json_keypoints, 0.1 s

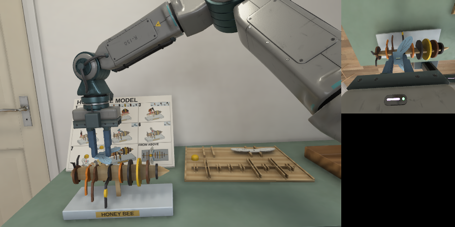R 407 450 156, 0 0 -100, 0 -100 0, 25. Base. Camera -132 263 355, 98 0 -18, -1 -100 -4
{"arm": {"points": [407.7, 449.9, 276.5, 407.5, 472.6, 156.5, 407.4, 427.4, 156.4]}, "base": [0.0, 0.0, 0.000]}

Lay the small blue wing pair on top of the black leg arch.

{"arm": {"points": [403.8, 449.3, 275.2, 406.8, 467.1, 155.2, 406.8, 431.6, 155.2]}}
